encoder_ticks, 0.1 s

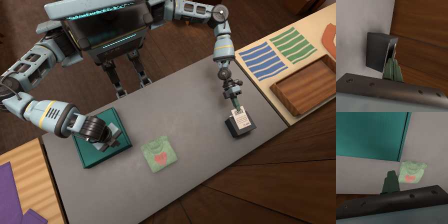R joints 146 40 -118 93 107 -69 26, 582 -230 180, 16 9 -98, -35 94 3, 0. L joints 112 62 -109 85 -32 -18 37, 709 422 97, 95 -13 -28, 28 -3 96, 0. Torso joints 373. Base. Camera 794 -101 956, -28 19 -94, 49 87 2
3710,2508,701,3110,3261,1261,2349,0,3323,2758,804,3019,1679,1844,2469,0,373,0,0,2048

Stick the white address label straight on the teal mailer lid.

3710,2508,701,3110,3261,1261,2349,2,3335,2757,791,3020,1696,1846,2459,5,373,0,0,2048
